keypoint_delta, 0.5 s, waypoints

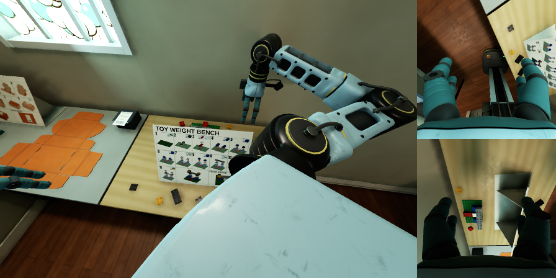R 164 394 442, -1 100 -1, -15 -1 -99, 112, tips 19 -67 131, 19 66 131, -19 66 131, -19 -66 131. L -415 300 56, 0 100 0, 62 0 79, 112, tips 19 66 131, 19 -66 131, -19 -66 131, -19 66 131. Base. Head -52 54. Camera 1484, 0 81 59, 100 0 0

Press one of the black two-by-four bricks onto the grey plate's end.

R499499499500500500500501500t500500500i500500500m500500500r500500500 L499500499500500500500501500 B455486500 E501500
